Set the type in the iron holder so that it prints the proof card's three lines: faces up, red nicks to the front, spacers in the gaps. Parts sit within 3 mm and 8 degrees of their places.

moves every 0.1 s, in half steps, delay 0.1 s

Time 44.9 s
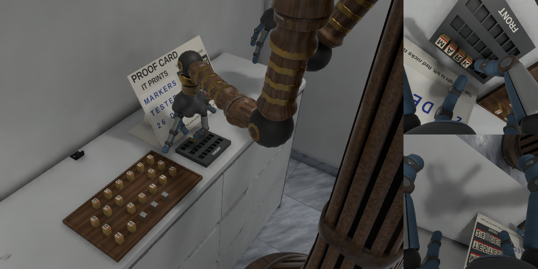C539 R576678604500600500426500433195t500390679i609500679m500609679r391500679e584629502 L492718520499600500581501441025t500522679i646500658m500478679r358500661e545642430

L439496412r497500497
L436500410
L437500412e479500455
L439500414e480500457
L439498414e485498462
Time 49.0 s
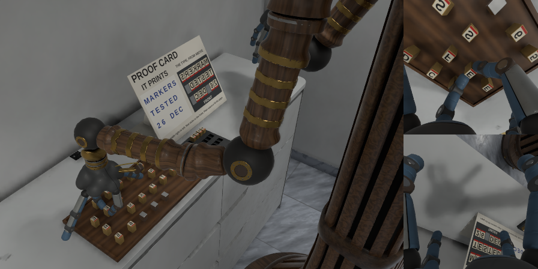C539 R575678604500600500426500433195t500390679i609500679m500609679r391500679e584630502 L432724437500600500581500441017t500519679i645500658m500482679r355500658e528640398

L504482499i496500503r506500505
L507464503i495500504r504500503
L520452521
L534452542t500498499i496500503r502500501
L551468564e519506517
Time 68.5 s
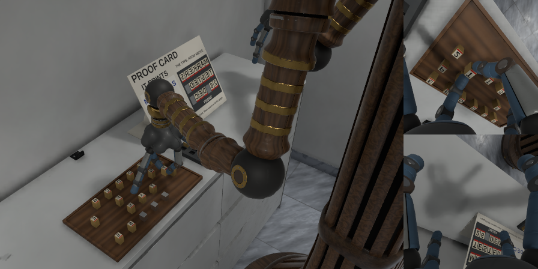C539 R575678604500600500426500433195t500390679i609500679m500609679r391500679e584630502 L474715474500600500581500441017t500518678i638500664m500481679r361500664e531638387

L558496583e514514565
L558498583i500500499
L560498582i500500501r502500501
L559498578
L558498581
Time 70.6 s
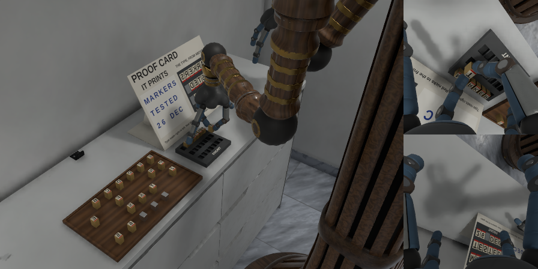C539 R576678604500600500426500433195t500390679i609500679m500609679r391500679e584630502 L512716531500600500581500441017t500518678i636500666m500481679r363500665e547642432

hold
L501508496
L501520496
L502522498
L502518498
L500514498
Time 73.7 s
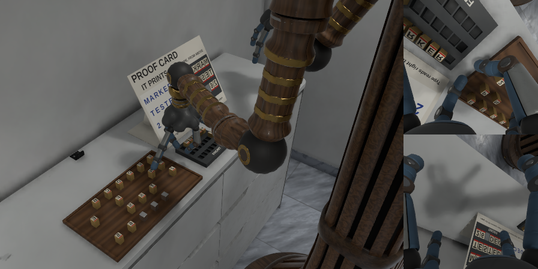C539 R576678604500600500426500433195t500390679i609500679m500609679r391500679e584630502 L484718498500600500581500441025t500522679i646500658m500477679r354500658e537642409

L429498416e487496464
L431500415e490496467
L431500415e493494473
L431498415e494494479
L432498417e495496485
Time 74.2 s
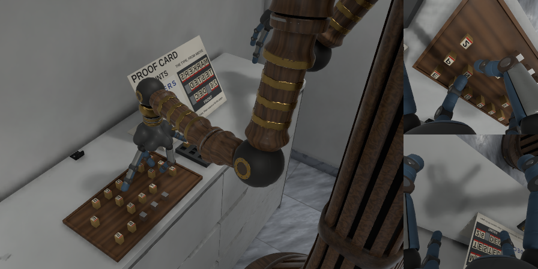C539 R575678604500600500426500433195t500390679i609500679m500609679r391500679e584630502 L465718475500600500581500441025t500522679i646500658m500477679r354500658e533641397

L431498415e494498489
L432498417e491498496
L432498417e490498500
L432498417e486498503
L432498417e477496498
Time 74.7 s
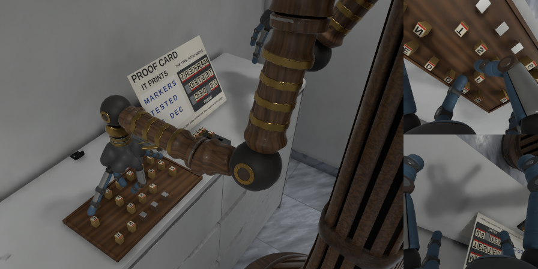C539 R575678604500600500426500433195t500390679i609500679m500609679r391500679e584629502 L445718452501600500581500441025t500522679i646500658m500477679r354500658e531640393

L432498417e465492486
L436500420
L442500427
L457504445
L473508466
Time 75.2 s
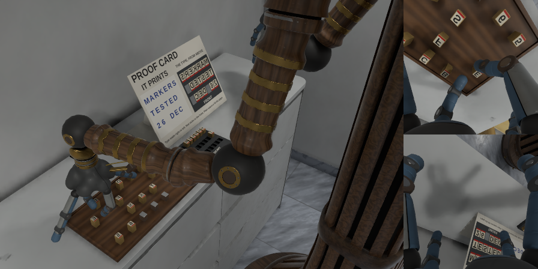C539 R575678604500600500426500433195t500390679i609500679m500609679r391500679e584630502 L426718430501600500581499441025t500522679i646500658m500477679r354500658e522637388

L491506485
L500500498
hold
hold
hold
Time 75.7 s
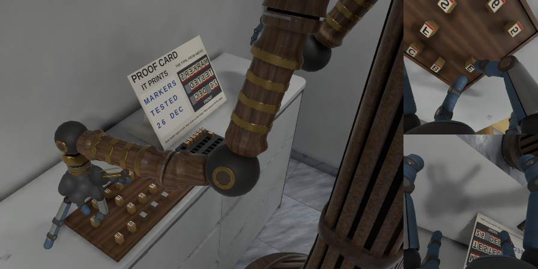C539 R576678604500600500426500433195t500390679i609500679m500609679r391500679e584630503 L424720427500600500581500441025t500522679i646500658m500477679r354500658e519635385

hold
L506498499
hold
hold
hold
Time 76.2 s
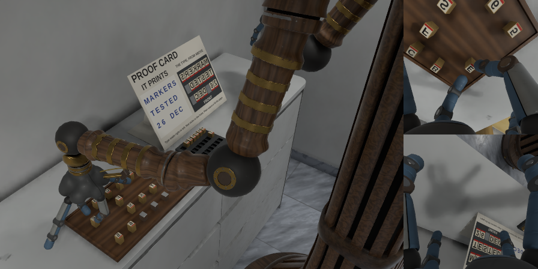C539 R575678604500600500426500433195t500390679i609500679m500609679r391500679e584630503 L424720427500600500581500441025t500522679i646500658m500477679r354500658e519636385

L506508499
L506520499
L506520499
L504512499
L502504500
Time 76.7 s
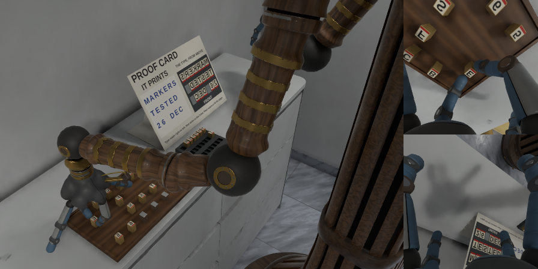C539 R575678604500600500426500433195t500390679i609500679m500609679r391500679e584630503 L425724427500600500581500441025t500522679i646500658m500477679r354500658e519636386

hold
L504498499
Lt500498500m500504499
Lt500496500m500506499
Lt500496500
Lm500502500
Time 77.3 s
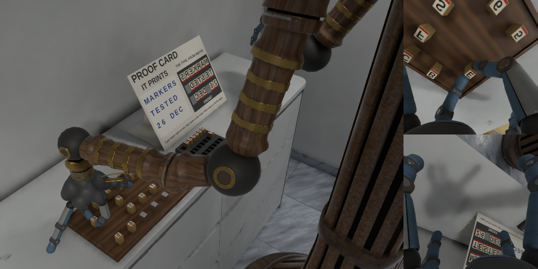C539 R575678604500600500426500433195t500390679i609500679m500609679r391500679e584630503 L425724427500600500581500441019t500519679i646500658m500481679r354500658e519636386

L504494499t500499499i499500501m500502499r502500502
L504480499i497500503r505500504
L507464503t500498499i496500503m500504498
L521452523
L541452543i497500502m500503499r504500503e527512523
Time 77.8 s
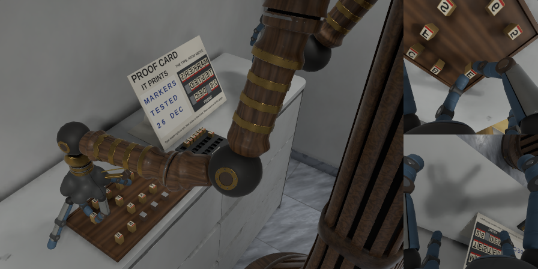C539 R575678604500600500426500433195t500390679i609500679m500609679r391500679e584630503 L425719428500600500581500441017t500519679i642500661m500482679r359500662e520636385

L559470564i496500503e540518539
L572490578i496500503e542518541
L575498584e534512530
L574498582e523506516
L574500582e514504510
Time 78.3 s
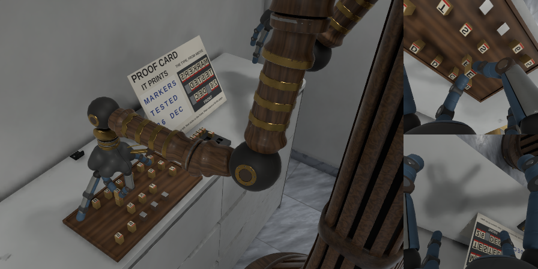C539 R576678604500600500426500433195t500390679i609500679m500609679r391500679e584630503 L442714448499600500581501441017t500518679i637500664m500482679r362500664e531640393

L574500582e510504512
L574498582e507504517
L573498584e506506523
L573498584e506506529
L575498584e506506533
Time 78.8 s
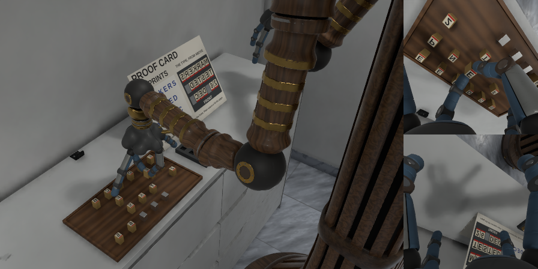C539 R575678604500600500426500433195t500390679i609500679m500609679r391500679e584630502 L461714471499600500581500441017t500518679i637500664m500482679r363500664e534640394

L574498582e509506537
L572498582e510508543
L572498582e511506547
L574498582
L574498580
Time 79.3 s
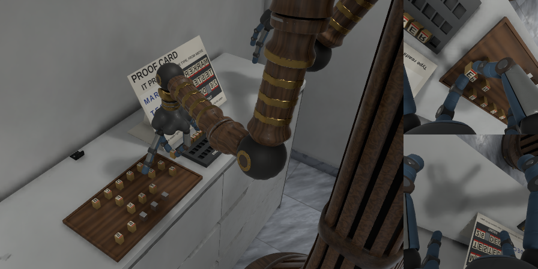C539 R576678604500600500426500433195t500390679i609500679m500609679r391500679e584630502 L481714494500600500581500441017t500518679i637500664m500482679r363500664e536642403

L572498582
L572498582
L570498580
L567500577
L562502570
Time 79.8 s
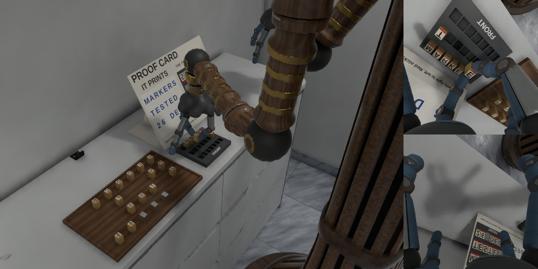C539 R576678604500600500426500433195t500390679i609500679m500609679r391500679e584630502 L500714516500600500581500441017t500518679i637500664m500482679r363500664e541643419

L546508550
L530512529
L514508512
hold
hold
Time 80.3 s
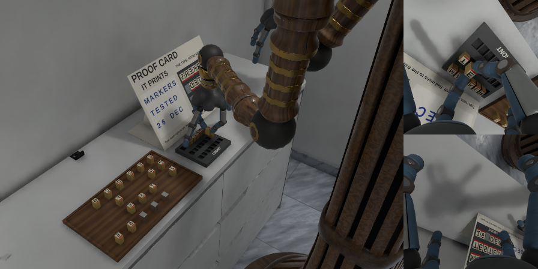C539 R576678604500600500426500433195t500390679i609500679m500609679r391500679e584630502 L510716527500600499581500441017t500518679i637500664m500482679r363500664e546642429

hold
hold
hold
L500500498
hold
L499498496
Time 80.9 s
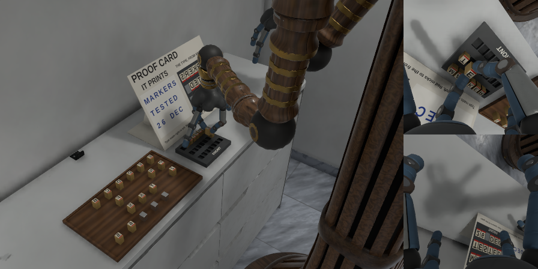C539 R576678604500600500426500433195t500390679i609500679m500609679r391500679e584630502 L509716527500600500581500441017t500518679i637500664m500482679r363500664e545642428

hold
hold
hold
L500510500
L502520500
L502522498
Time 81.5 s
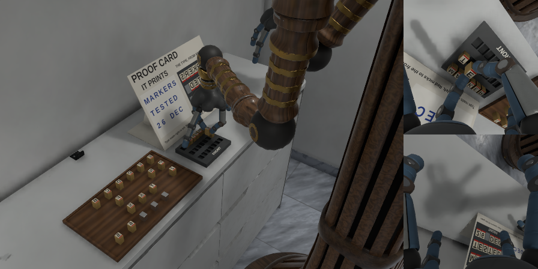C539 R576678604500600500426500433195t500390679i609500679m500609679r391500679e584629502 L509717527500600500581500441017t500518679i637500664m500482679r363500664e545642429

L502518498
L500514498
L502512498
L502506498
hold
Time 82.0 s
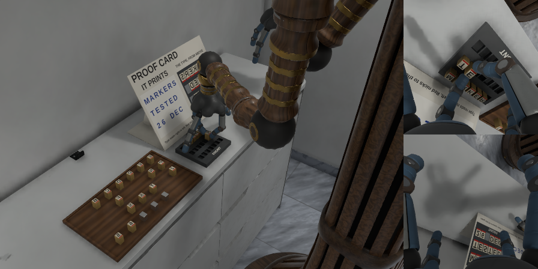C539 R576678604500600500426500433195t500390679i609500679m500609679r391500679e584630502 L509722527500600500581500441017t500518679i637500664m500482679r363500664e546642429

hold
L502502498
L502506498
Lt500499500m500501500
Lt500501500m500499500
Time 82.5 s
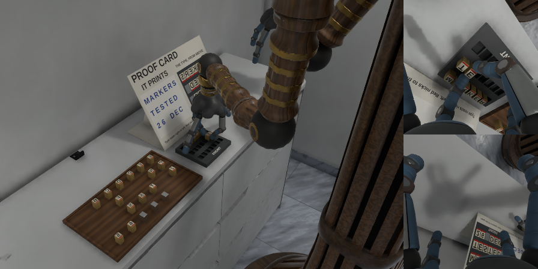C539 R576678604500600500426500433195t500390679i609500679m500609679r391500679e584630502 L509724527500600500581500441017t500519679i637500664m500482679r363500664e545642429

Lt500501500m500498500
Lt500502499m500497500
Lt500502499m500496500
Lt500502500m500496501
Lt500501500m500495501
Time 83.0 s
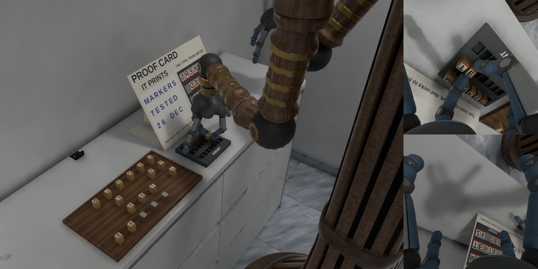C539 R576678604500600500426500433195t500390679i609500679m500609679r391500679e584629502 L509724527500600500581500441020t500521678i637500664m500481677r363500664e545642429

L502498498m500495502
L499484496m500495502
L496470491m500495502
L480470467i503500498m500499501r497500498
L460480440i506500496m500501500r495500496
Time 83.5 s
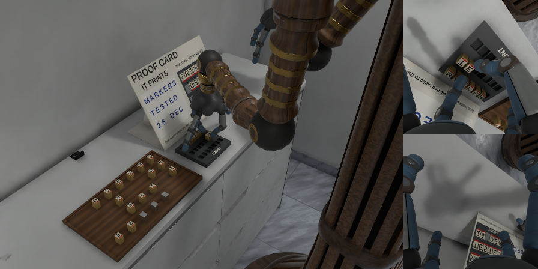C539 R576678604500600500426500433195t500390679i609500679m500609679r391500679e584629502 L508719525500600500581500441026t500522678i637500664m500476679r363500664e545642428

L449490422i506500495r494500495
L443498415i504500496r495500496
L441500411i503500497r496500497e472498436
L441500413e470496436
L441500415
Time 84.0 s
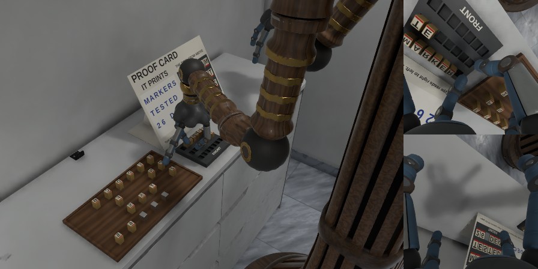C539 R576678604500600500426500433195t500390679i609500679m500609679r391500679e584629502 L493718504500600500581500441025t500522678i645500658m500477679r354500658e539643411

L443500413
L443498413
L443498413
L443500413e486488450
L443500415e485488454
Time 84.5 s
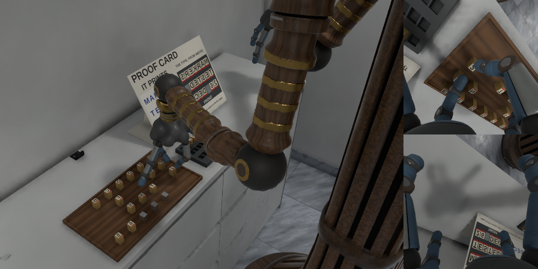C539 R576678604500600500426500433195t500390679i609500679m500609679r391500679e584630502 L477718480500600500581500441025t500522678i645500658m500477679r354500658e534640394

L448500420e491490461
L454502429e494492469
L466506447
L480510469
L493506485
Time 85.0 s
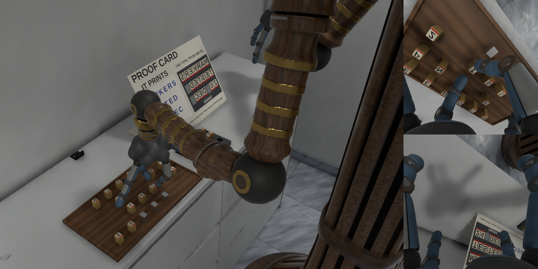C539 R575678604500600500426500433195t500390679i609500679m500609679r391500679e584630503 L464719462500600500581500441025t500522678i645500658m500477679r354500658e531637382

hold
hold
hold
hold
hold
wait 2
